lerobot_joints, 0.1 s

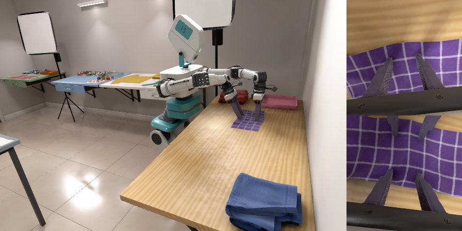R joints 108 14 -103 110 -103 76 93, 465 5 801, 44 4 -90, 10 -100 0, 50. L joints 94 2 -87 51 -89 94 55, 571 19 799, 0 0 -100, 10 -100 0, 50. Torso joints 188. Base. Camera 862 -1292 1369, -54 75 -38, 83 56 -8
{"right_j1.pos": 107.9, "right_j2.pos": 14.1, "right_j3.pos": -103.5, "right_j4.pos": 109.6, "right_j5.pos": -103.0, "right_j6.pos": 76.0, "right_j7.pos": 92.5, "right_grip.pos": 39, "left_j1.pos": 93.7, "left_j2.pos": 2.2, "left_j3.pos": -87.2, "left_j4.pos": 51.2, "left_j5.pos": -88.9, "left_j6.pos": 94.4, "left_j7.pos": 54.8, "left_grip.pos": 39, "t1.pos": 187.5, "forward.pos": 0.0, "left.pos": 0.0, "turn_left.pos": 0.0}

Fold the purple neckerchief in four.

{"right_j1.pos": 107.7, "right_j2.pos": 14.0, "right_j3.pos": -103.6, "right_j4.pos": 109.3, "right_j5.pos": -103.1, "right_j6.pos": 75.9, "right_j7.pos": 92.5, "right_grip.pos": 39, "left_j1.pos": 93.5, "left_j2.pos": 2.2, "left_j3.pos": -87.3, "left_j4.pos": 51.3, "left_j5.pos": -89.0, "left_j6.pos": 94.2, "left_j7.pos": 54.9, "left_grip.pos": 39, "t1.pos": 187.5, "forward.pos": 0.0, "left.pos": 0.1, "turn_left.pos": 0.0}
